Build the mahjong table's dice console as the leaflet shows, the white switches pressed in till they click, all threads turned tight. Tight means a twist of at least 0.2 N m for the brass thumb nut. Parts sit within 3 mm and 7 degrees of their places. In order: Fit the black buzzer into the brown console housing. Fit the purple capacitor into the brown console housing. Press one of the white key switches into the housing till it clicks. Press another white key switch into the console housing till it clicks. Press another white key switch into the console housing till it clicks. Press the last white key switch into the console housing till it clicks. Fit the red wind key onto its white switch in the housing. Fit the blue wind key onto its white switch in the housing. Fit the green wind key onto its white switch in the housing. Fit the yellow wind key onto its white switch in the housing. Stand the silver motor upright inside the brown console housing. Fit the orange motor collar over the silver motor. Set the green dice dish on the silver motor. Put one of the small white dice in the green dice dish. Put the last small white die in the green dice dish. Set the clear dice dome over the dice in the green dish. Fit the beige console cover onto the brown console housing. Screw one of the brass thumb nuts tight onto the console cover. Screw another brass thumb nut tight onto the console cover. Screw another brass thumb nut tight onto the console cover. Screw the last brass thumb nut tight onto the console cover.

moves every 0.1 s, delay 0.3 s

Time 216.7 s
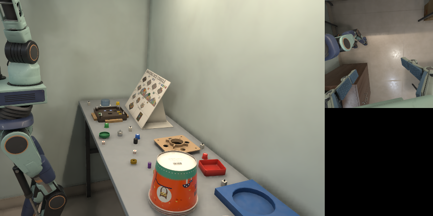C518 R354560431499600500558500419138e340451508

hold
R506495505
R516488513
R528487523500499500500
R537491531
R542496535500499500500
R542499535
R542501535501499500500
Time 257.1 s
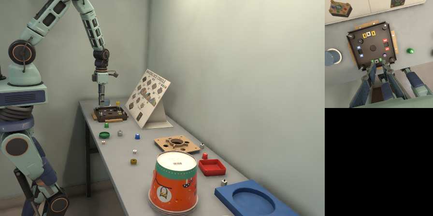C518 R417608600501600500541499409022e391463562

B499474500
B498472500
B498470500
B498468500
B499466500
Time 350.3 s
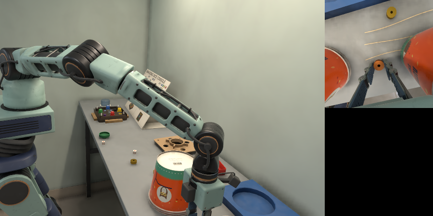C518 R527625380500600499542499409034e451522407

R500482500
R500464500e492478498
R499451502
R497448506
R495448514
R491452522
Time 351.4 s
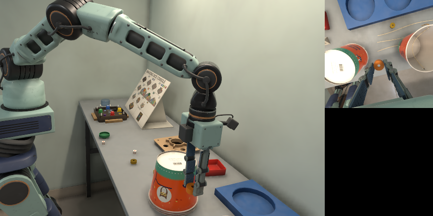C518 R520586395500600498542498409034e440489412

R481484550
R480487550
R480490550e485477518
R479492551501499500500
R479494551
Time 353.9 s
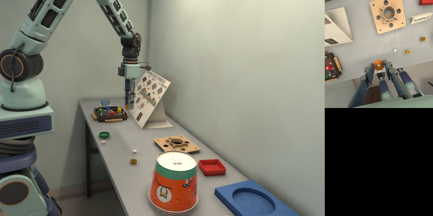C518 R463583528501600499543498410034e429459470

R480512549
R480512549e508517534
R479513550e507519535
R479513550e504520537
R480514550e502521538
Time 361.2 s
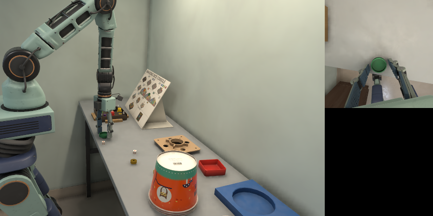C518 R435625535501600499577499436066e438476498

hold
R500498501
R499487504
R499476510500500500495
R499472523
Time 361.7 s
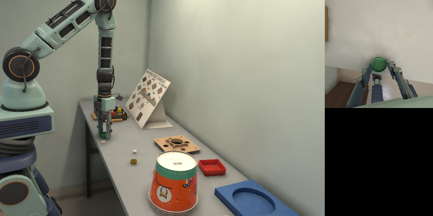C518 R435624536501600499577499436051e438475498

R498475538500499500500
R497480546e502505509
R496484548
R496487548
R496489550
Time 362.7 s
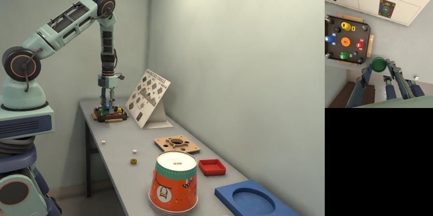C518 R431605577501600499577498437051e435481510

R496501550
R496508546
R497514539
R499518524
R500518510
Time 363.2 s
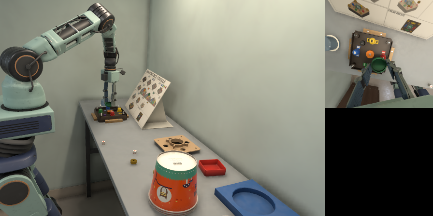C518 R429605604500600499578499437051e431496526

R501512502
hold
hold
hold
hold
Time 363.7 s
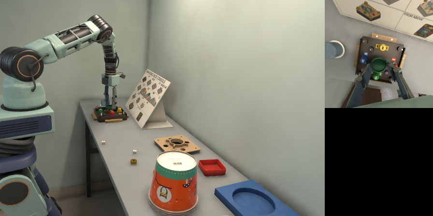C518 R428612610501600500578499437051e429504532

R500501499
R500503499
R501504500
R501504500
R500504500
R500504500
R500505500
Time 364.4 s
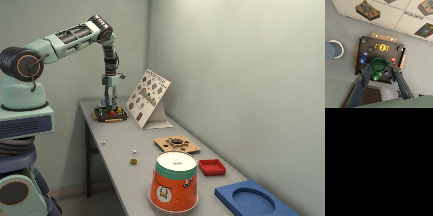C518 R429614610501600500578499437051e429505532

R500505500
R500503500
R500502500
hold
hold
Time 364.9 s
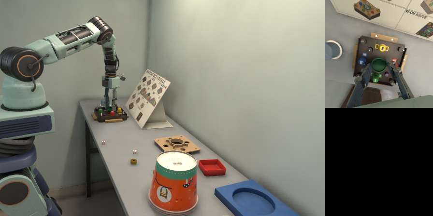C518 R429615610501600500578499437051e429506532

R500500500
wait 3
R500500500500500500510
R500500500500500500507
hold
hold
R500495500
R500482500
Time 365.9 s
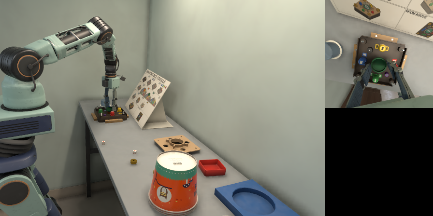C518 R429615610501600500578499437058e429506532

R500473494500498500500
R502474478500491500500
R503481463500486500470
R504488454500484500500
R504494450500484500500e515473464
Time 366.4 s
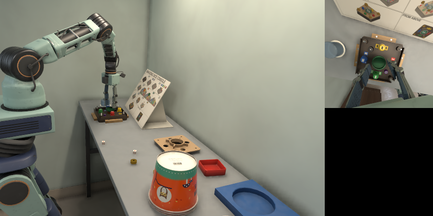C518 R429608608501600500580499439058e430497528

R504498450499485501500e515478465
R505500450499485501500e511480466
R504501450499485500500e508481467
R504502449499486500500
R504503450499486501500
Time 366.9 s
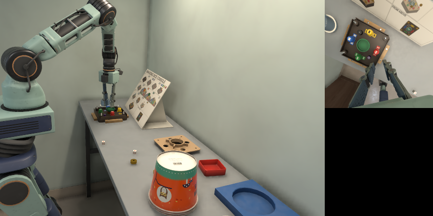C518 R431603582501600501594499465028e437482509

R505505450499486500500
R504506450499487500500
R504507450499487500500e504490469
R505508451499486500500
R505510451499486501500
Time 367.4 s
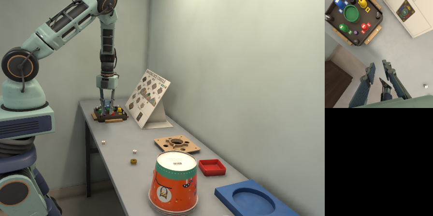C518 R434605555502600501600498492028e439473491

R504512451499486500500
R504515452500486500500
R503519457500486500500
R503522466499489500500
R501522482e511511503
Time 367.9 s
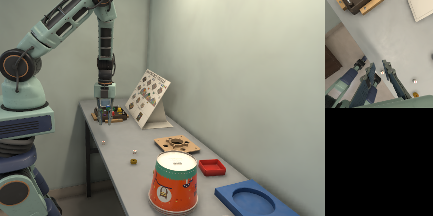C518 R437612526501600500598499520028e441469477

R500518494499499500500e511512507
R500509499e505506506
hold
hold
R500500500
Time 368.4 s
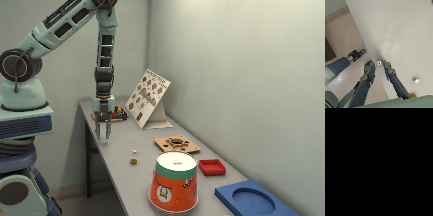C518 R438621516501600500595499530028e445473477

hold
R500506500500502500500
R500513500500503500482
R500511500500503500500
R500505500
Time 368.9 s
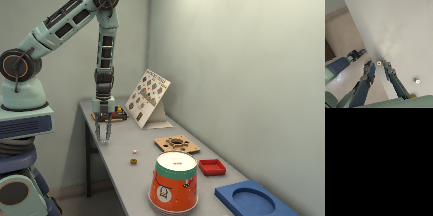C518 R438622516501600500596499529028e445474478

R500500500500500500500
hold
R500489505
R500476511500499500496
R499472524500498500504
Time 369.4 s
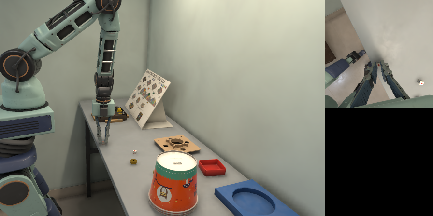C518 R438625516501600500596500527013e446476480

R497475538500498500500
R496479549500498500500
R496482551500497500500e504508517
R496485552
R496488552501498500500
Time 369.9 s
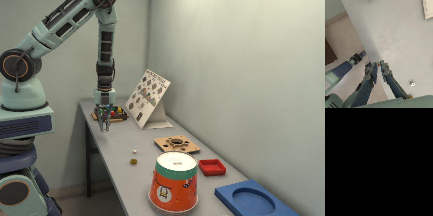C518 R436611534501600499595499530013e442472481

R495490552501498500500
R496490552501497500500
R496491552e501518529
R496492553500498500500e500520531
R496494552500497499500e497521533
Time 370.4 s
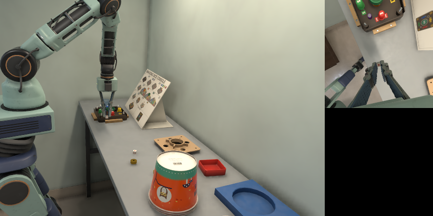C518 R434605560501600499594500534013e444479494

R496495553501497499500
R496497553
R496499553501498500500
R496505551501497500500
R497511546
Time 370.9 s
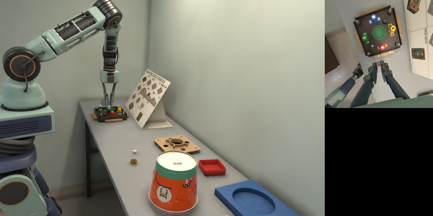C518 R431602591501600499593500538013e441491513

R498516531501499499500
R500519515
R501514504
hold
hold
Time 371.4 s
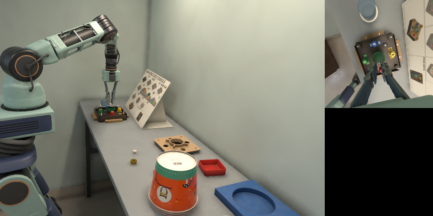C518 R429608608501600499591500541013e434505528

R500500500
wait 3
R500501500
R500502500
R500504500
R500505500
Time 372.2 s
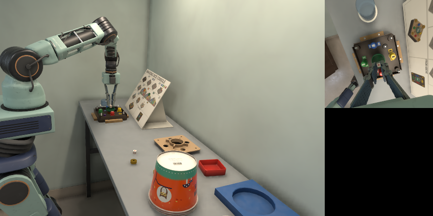C518 R429609608501600500591499540013e435506528

R500505500
R500504500e503504499
R500504500
R500504500
R500504500
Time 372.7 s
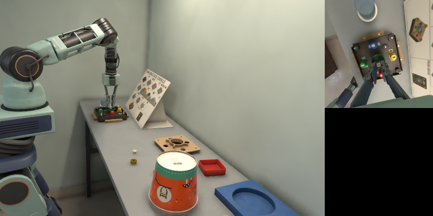C518 R429612608501600500591499540013e435507528

hold
hold
R500501500500500500510
R500501500500500500506
hold
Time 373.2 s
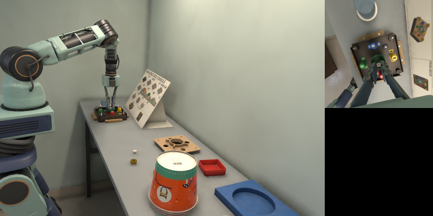C518 R429613608501600500591499540013e435508529

R500500500
R500499499
R502490495
R505479489500502500509
R511478475500505500500
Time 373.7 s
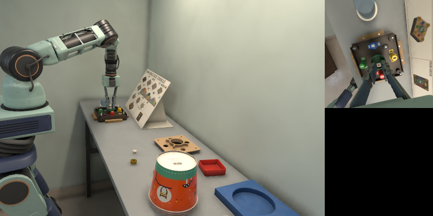C518 R429613608501600500591499541019e435508529

R516484460500508500500
R520491451500509500500e518472461
R521494450500508501500
R520497451499507501500
R520499451499507500500
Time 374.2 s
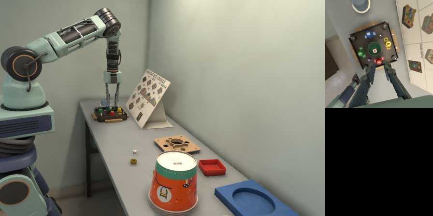C518 R437604589502600500596498529028e442494515

R520500450499508500500
R521501449499508501500e507484462
R521502450499507501500e507487462
R521503450499507500500e504488464
R521503450500507500500
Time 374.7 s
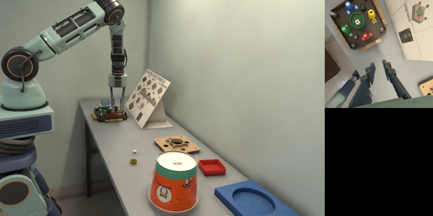C518 R448604565501600500599499517028e447483494

R520504450500507500500
R521505450499507500500
R521506451499507500500
R521507450499507500500e501496468
R520507451500507500500
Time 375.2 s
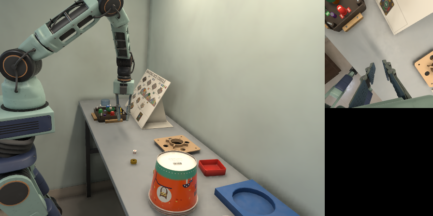C518 R459606538501600500600499504028e448476476

R520509451500507500500
R520511451499507500500
R519515454499507500500
R517519458499507500500
R512521471500505500500e508512486
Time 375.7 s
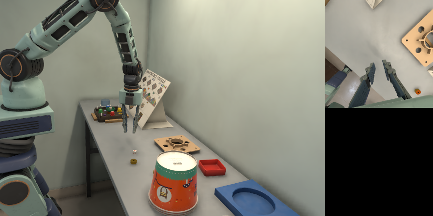C518 R471611511501600500600499491028e448475459

R506521486e510513495
R502515496e507509503
Re503503504
hold
hold
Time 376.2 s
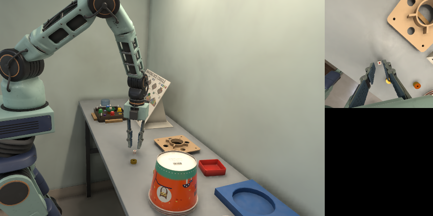C518 R476621498500600500599500484028e452480453

hold
R500508501
R501514502499501500481
R501511502
hold
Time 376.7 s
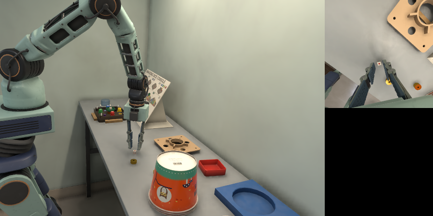C518 R476623498500600499599499484028e452481454

hold
hold
hold
R500498500500500500496
R498487505500499500504
R495477512500498500500
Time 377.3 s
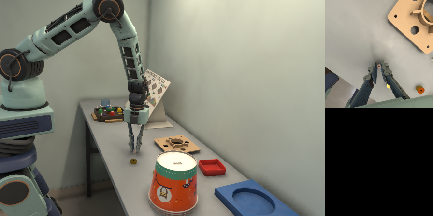C518 R477625499501600499599499483013e454482456

R489475526500495500500
R484479538500493500500e494491515
R481483545500492500500
R481486546500492501500
R481488546500493501500
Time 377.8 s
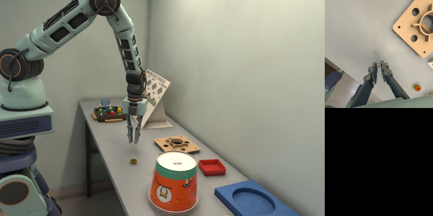C518 R472615509501600499599499490013e450477460

R480489547501493500500
R480490547501493500500e500504526
R480491548501493500500e501507526
R481493547500494500500e501508529
R481493547500494500500
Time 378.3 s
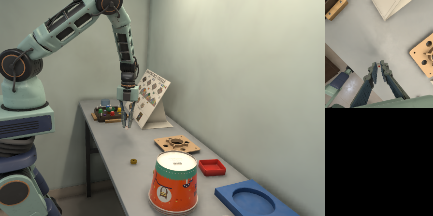C518 R460608537501600499600499505013e448477474

R480493547501493500500
R480493547501493500500
R480494548501493500500
R481495548500494500500e496516533
R480496547500494500500e496518533
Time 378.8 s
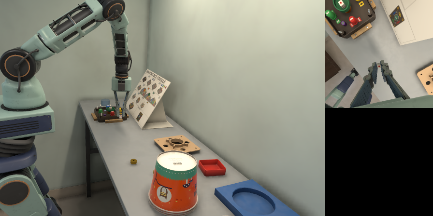C518 R450604560501600500599499516013e447481491

R480497547501493500500
R481497548501493500500
R481499548501493499500
R480501547501493499500
R480502547501493500500
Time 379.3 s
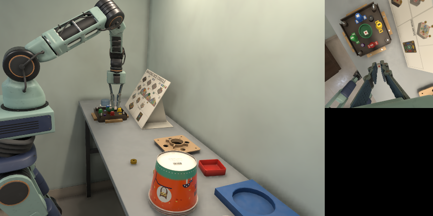C518 R438602588501600499596500529013e443491510

R482506545501493500500e484529534
R484512539501494499500e485530530
R489517525e488522521
R496517510501499500500
R500511502
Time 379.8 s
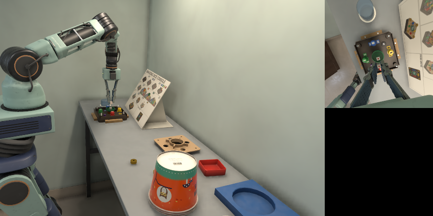C518 R427605611501600499591499541013e434505528

hold
hold
hold
hold
hold
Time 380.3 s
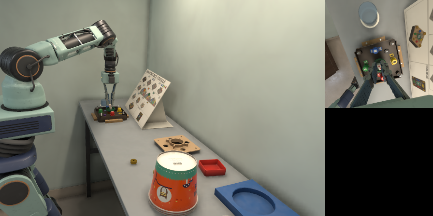C518 R427609613501600500591499541013e432509531

hold
R500501500
R500503500
R501505501
R501505501
R500504500
R500504500
R500505500
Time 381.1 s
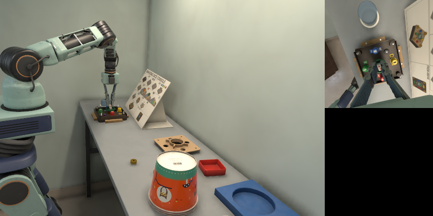C518 R427611613501600500591499541013e432510531

R500505500
R500503500
hold
R500501500
hold
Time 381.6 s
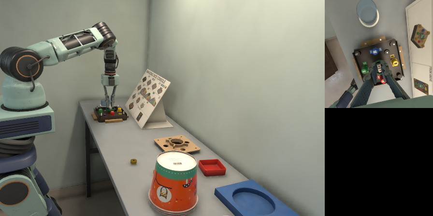C518 R427613613501600500591499541013e432511532

hold
R500500500500500500510
R500500500500500500506
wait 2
R500494500
R500482500
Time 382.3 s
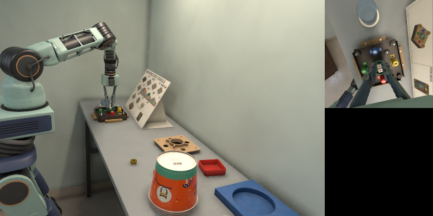C518 R427613613501600500591499541019e432511532

R500476500
R500477500
R500486500
R500493500
hold
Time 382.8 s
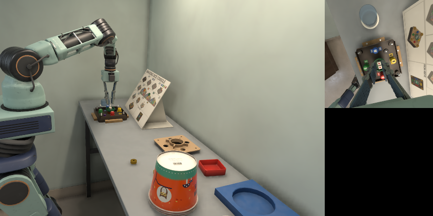C518 R427604613501600500591499541019e432506530

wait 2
B501504500
B502511500
B504518500
B505524500
B506529500
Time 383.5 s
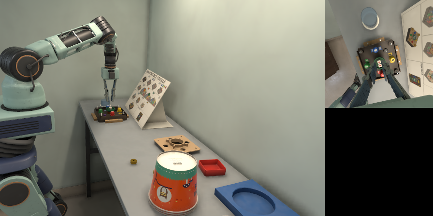C518 R427603614501600500591499541019e431505532

B506533500
B506533500
B506532500
B506530500
B505525500
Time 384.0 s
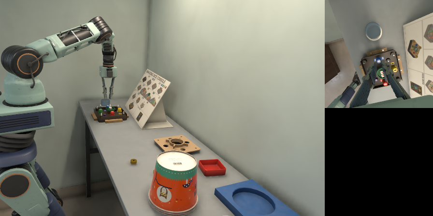C518 R420603627501600500591499541019e424505546

B504519499
B503512499
hold
hold
hold
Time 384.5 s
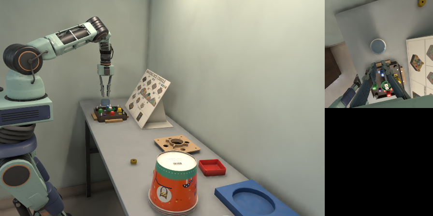C518 R415603640501600500591499541019e419505558

hold
hold
hold
hold
R498499513500511500540
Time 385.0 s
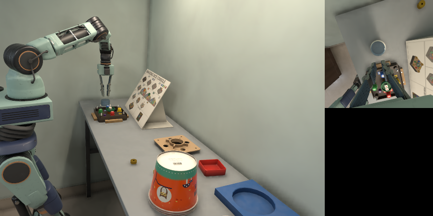C518 R415603640501600500591499541019e419505558

R496500526500522500540
R495508528500524500540
R496515523500520500540
R499519513500512499532
R499518505
